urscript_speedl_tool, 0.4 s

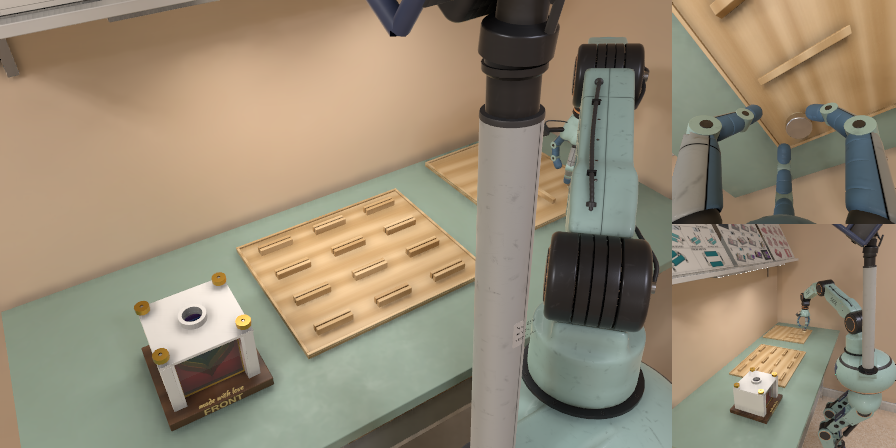R 542 796 1177, -1 100 0, 48 1 87, 57, tips 0 -36 147, 32 18 146, -32 18 146. Base. Camera 876, -2 62 78, 100 4 0

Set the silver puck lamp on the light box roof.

speedl(in_tool([-0.033, 0.072, 0.016, 0.00, -0.02, 0.02]), a=5)
rq_move(152)
set_thumb([0.000, 0.000, 0.000])
set_index([0.000, 0.000, 0.000])
set_middle([0.000, 0.000, 0.000])
set_base([0.000, 0.000, 0.000])
